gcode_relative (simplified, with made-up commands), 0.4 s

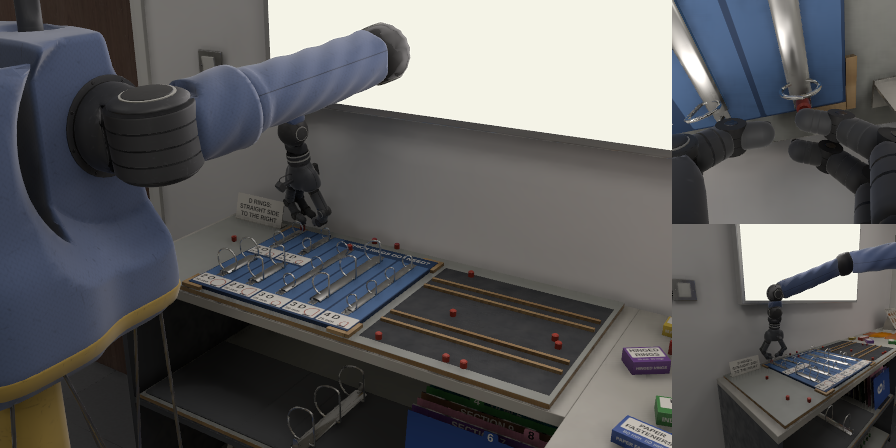R 868 56 828, 20 -5 -98, 28 96 1, 14, tips 0 -20 159, 15 19 160, -15 15 159. Base. Camera -735 -1113 1599, 77 52 -36, 56 -83 -1

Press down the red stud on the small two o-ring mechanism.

G91 G1 X0.6 Y0.1 Z-10.2 A0.0 B0.0 C0.0 S15.3
M100 (index) 0.0 -1.1 0.5
M100 (middle) 0.0 1.1 -0.3
